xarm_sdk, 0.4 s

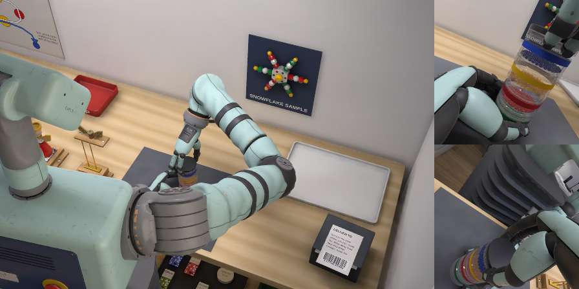R 403 -144 119, 0 0 -100, -90 44 0, 44, tips 14 11 104, 18 66 105, 3 68 105. L 405 -139 20, 18 -92 -34, -98 -19 -1, 43, tips 13 -12 104, 18 -67 105, 4 -68 105. Base. Camera -420 -426 1154, 65 16 -74, 23 -97 -1
right.set_servo_cartesian([403.5, -143.7, 119.2, 179.9, 0.0, -116.2])
right.set_gripper_position(460)
right.move_thumb(14.0, 10.6, 104.5)
right.move_index(18.1, 65.9, 105.2)
right.move_middle(2.9, 67.7, 105.3)
left.set_servo_cartesian([405.3, -139.1, 20.0, -178.8, -70.3, -80.3])
left.set_gripper_position(452)
left.move_thumb(13.3, -12.0, 104.4)
left.move_index(17.7, -66.9, 105.4)
left.move_middle(3.6, -68.1, 105.3)
base.move(0.0, 0.0, 0.0)

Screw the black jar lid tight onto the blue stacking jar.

right.set_servo_cartesian([402.4, -140.9, 118.8, 180.2, -0.4, -156.7])
right.set_gripper_position(294)
right.move_thumb(16.0, 48.0, 92.5)
right.move_index(17.2, 40.9, 98.2)
right.move_middle(3.8, 52.6, 101.3)
left.set_servo_cartesian([405.5, -139.3, 18.0, -179.5, -70.3, -79.6])
left.set_gripper_position(291)
left.move_thumb(14.5, -50.0, 91.4)
left.move_index(16.7, -41.9, 98.6)
left.move_middle(3.7, -53.7, 102.3)
base.move(-0.1, 0.0, 0.0)
